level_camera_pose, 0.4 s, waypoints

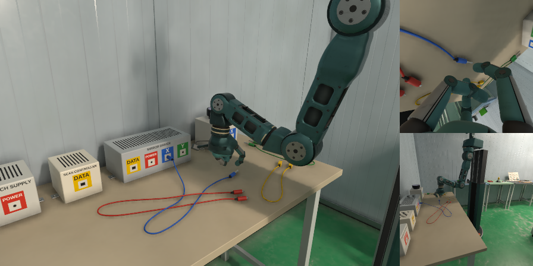R 108 444 926, 31 84 45, 51 -55 66, 35, tips 0 30 107, 21 12 152, -21 12 152. Base. Camera 1324, 0 33 94, 100 0 0
R527611481531584545551445566035t500500500i500500500m500500500 B500500500

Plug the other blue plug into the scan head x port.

R527623482531584544550446568035i500500499m500500499
